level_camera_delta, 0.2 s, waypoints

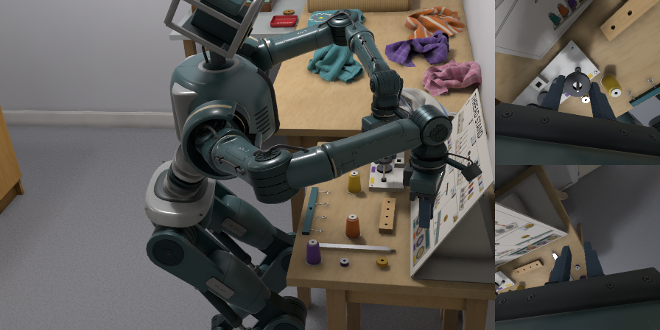R 282 818 1100, 1 100 0, -41 1 -91, 22. L 275 930 1532, 0 100 0, -93 0 -37, 41. Base. Camera 1021, -5 52 86, 100 9 0

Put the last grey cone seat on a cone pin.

R501501501500499500500 L500546500500500500494 B500500500
